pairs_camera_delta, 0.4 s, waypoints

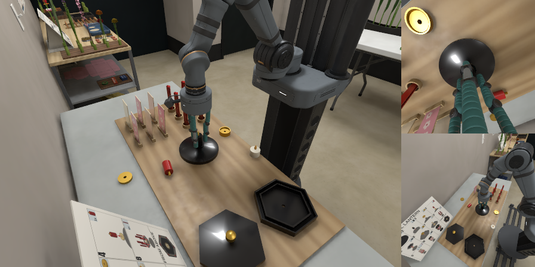R -9 21 812, 3 78 63, 68 45 -58, 37. Base. Camera 594, -3 -77 -63

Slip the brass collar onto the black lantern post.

position x=-9 y=-36 z=-35 rotation rx=-0.1 ry=-5.2 rz=-4.5 grip=+33
